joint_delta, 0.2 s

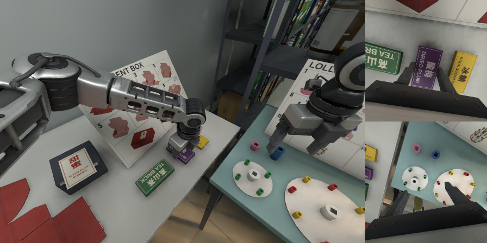R joints 86 68 -77 125 94 -98 58, 349 -260 172, 0 0 -100, 0 -100 0, 92. L joints 91 9 -113 91 82 -76 136, 433 26 25, 12 17 -98, 79 -62 -1, 55. Torso joints 369. Base. Head 3 43. Camera 123 4 466, 73 4 -69, 5 -100 0

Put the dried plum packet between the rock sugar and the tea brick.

R501500501500501499501500 L497495491497497510499519 B500500500
